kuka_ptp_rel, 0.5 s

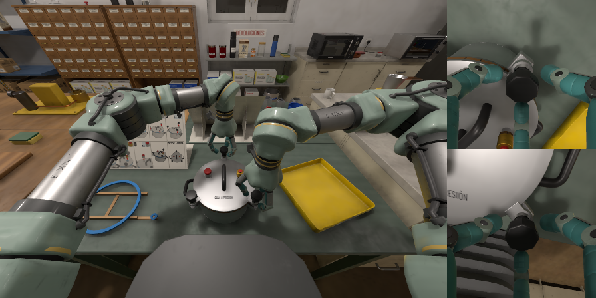R joints 105 31 -97 132 -110 98 -5, 348 -102 168, 0 0 -100, -27 -96 0, 46, tips 0 -31 146, 26 15 147, -27 16 146. L joints 97 8 -94 73 -117 109 11, 554 -3 167, 0 0 -100, 94 -33 0, 46, tips 0 31 147, 27 -15 146, -27 -15 147. Torso joints 336. Base. Head 0 42. Camera 110 -1 577, 74 0 -68, 0 -100 0

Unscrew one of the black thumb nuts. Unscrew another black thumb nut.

R: PTP_REL {A1 -4.97, A2 -0.07, A3 5.83, A4 -0.07, A5 -4.63, A6 7.34, A7 51.44}
R: GRIP(45.6)
L: PTP_REL {A1 2.92, A2 -0.53, A3 -5.38, A4 -0.10, A5 6.38, A6 -4.87, A7 -52.59}
L: GRIP(45.8)
